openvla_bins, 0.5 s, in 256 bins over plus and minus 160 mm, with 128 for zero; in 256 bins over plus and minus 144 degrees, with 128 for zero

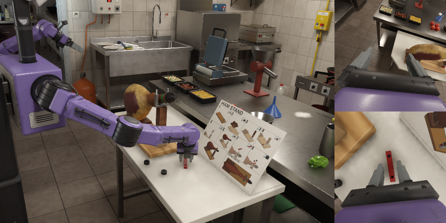R 89 226 1417, -2 64 77, 100 6 -2, 37. L -530 -374 1743, 63 38 68, 60 33 -73, 94. Base. Camera 774, 4 -92 -38

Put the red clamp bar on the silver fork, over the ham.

128 131 130 128 128 128 101 128 128 128 128 128 128 254 128 128 128
